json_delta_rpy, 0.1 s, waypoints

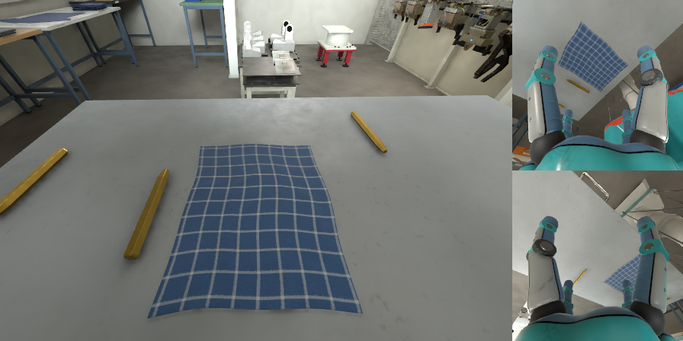R 280 -388 1175, 0 0 -100, 0 100 0, 126, tips 0 -73 123, 72 0 123, 0 72 123, -72 0 123. L 415 -57 1259, 0 0 -100, 0 -100 0, 126, tips 0 73 123, 73 0 123, 0 -73 123, -73 0 123. Base. Head 6 45. Camera 157 8 1168, 70 7 -71, 10 -99 0

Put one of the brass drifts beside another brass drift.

{"right": {"position": {"x": 2.0, "y": 0.3, "z": -0.1}, "index": {"index_x": -0.1, "index_y": 0.0, "index_z": 0.0}}, "left": {"position": {"x": 0.3, "y": 0.0, "z": -0.2}}, "base": {"forward": 1.0, "left": -4.0, "turn_left": 5.8}, "head": {"pan": -0.6, "tilt": 0.0}}
